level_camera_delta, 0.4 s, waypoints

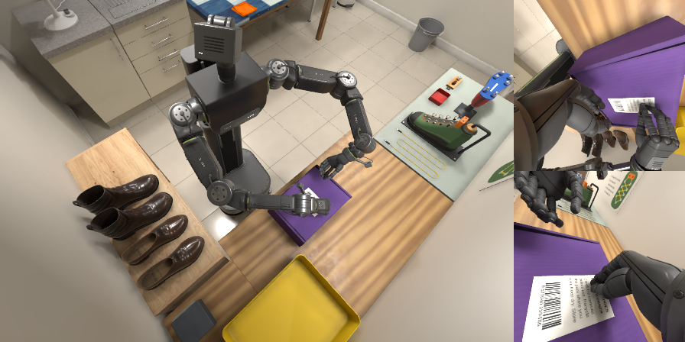R 286 959 298, 10 98 19, 99 -10 1, 0, tips 13 35 104, 18 43 106, 3 40 104, -11 41 101, -24 44 92. L 314 896 402, -63 22 -75, 28 -83 -48, 21, tips 13 -23 104, 18 -56 105, 3 -56 105, -10 -55 102, -23 -57 92. Base. Camera 1086, 1 90 43, 100 -2 0

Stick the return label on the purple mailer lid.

R499503500501500500500t501505499i499497499m500501500r500501501 L507499500500500500501t500500500i500500500m500500500r500500500l500500500 B500500500
